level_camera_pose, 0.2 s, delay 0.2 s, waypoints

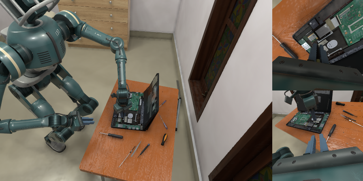R -219 934 654, 79 48 38, 43 1 -90, 14. L -37 1004 757, 1 100 0, 82 -1 58, 9. Base. Camera 1069, 4 71 70, 100 -5 0
R445734414579548538543501410014 L491751439501600500582499558009 B500500500

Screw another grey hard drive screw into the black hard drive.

R445734413579548538543501410014 L491751439501600500582499557001
